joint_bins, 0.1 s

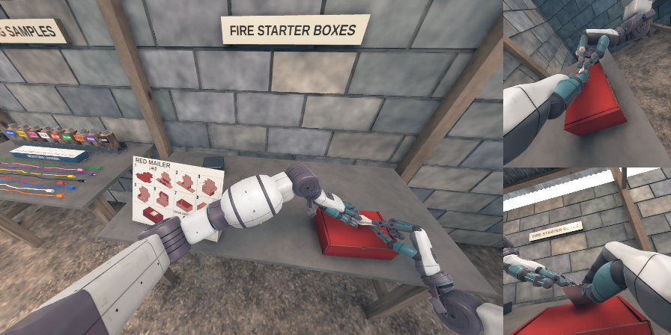R joints 61 85 -91 111 84 60 21, 581 -404 927, 72 63 -30, 59 -33 73, 0, tips 22 47 153, 25 63 155, 9 56 81. L joints 71 12 -62 99 57 -69 -10, 605 -238 886, 1 -5 -100, -19 98 -5, 35, tips 73 -128 92, 37 -177 120, 6 -189 126. Torso joints 481. Base. Camera 202 7 1456, 78 8 -62, 10 -100 0

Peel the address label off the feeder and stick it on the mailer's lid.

126 126 127 126 127 130 128 0 128 128 128 128 128 128 128 128 128 128 125 127 124 126 130 127 75 128 128 128 128 128 128 128 128 128 128 128 128 128
